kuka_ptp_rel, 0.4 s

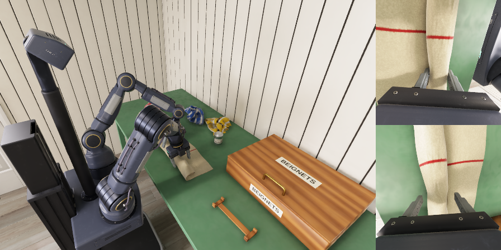R joints -14 29 14 113 -42 47 -34, 423 -79 42, 18 0 -98, 98 0 18, 80. L joints -10 44 10 88 -18 77 -59, 425 88 31, -37 0 -93, -93 0 37, 44. Torso joints 408. Base. Camera 31 -784 794, 44 71 -55, 85 -53 -1

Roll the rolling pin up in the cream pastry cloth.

R: PTP_REL {A1 -8.97, A2 -1.27, A3 -8.83, A4 9.07, A5 -20.84, A6 -11.98, A7 22.04}
R: GRIP(72.1)
L: PTP_REL {A1 1.74, A2 8.06, A3 0.05, A4 -11.02, A5 4.16, A6 13.78, A7 -2.75}
L: GRIP(39.7)
